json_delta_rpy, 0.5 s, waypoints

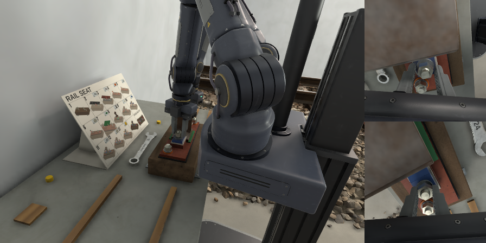R 319 -180 141, 1 0 -100, 97 -23 1, 23. L 291 -18 142, 0 0 -100, -99 16 0, 32. Base. Camera 28 649 514, 32 -85 -42, -92 -39 8

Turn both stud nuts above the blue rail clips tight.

{"right": {"position": {"x": 0.2, "y": -0.1, "z": -0.2}, "rotation": {"roll": 0.0, "pitch": 0.2, "yaw": 17.8}, "grip": 0.35}, "left": {"position": {"x": 0.2, "y": -0.2, "z": -0.4}, "rotation": {"roll": 0.1, "pitch": 0.0, "yaw": 48.0}, "grip": 0.00}, "base": {"forward": 0.0, "left": -0.1, "turn_left": 0.0}}
